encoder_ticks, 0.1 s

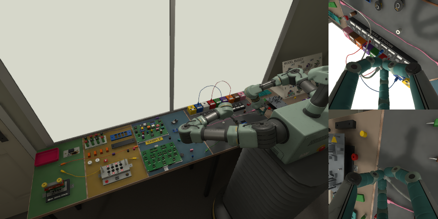R joints 87 27 -116 96 130 -120 48, 427 -253 60, -26 -51 -82, 37 73 -57, 4, tips 0 -6 143, 11 4 145, -11 4 145. L joints 60 48 -75 136 61 -79 71, 461 91 150, 53 -45 -71, -55 46 -70, 5, tips 0 7 143, 12 -4 146, -11 -4 146. Torso joints 428. Base. Camera -338 821 1099, 70 -25 -67, -35 -94 -2
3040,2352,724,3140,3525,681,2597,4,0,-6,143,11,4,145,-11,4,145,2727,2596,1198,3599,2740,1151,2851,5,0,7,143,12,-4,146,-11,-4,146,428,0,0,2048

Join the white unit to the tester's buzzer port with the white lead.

3045,2354,726,3145,3529,679,2598,0,0,-2,141,-9,-1,134,9,-1,134,2729,2596,1198,3600,2743,1150,2851,0,0,4,141,-4,-1,137,5,0,137,428,0,0,2048
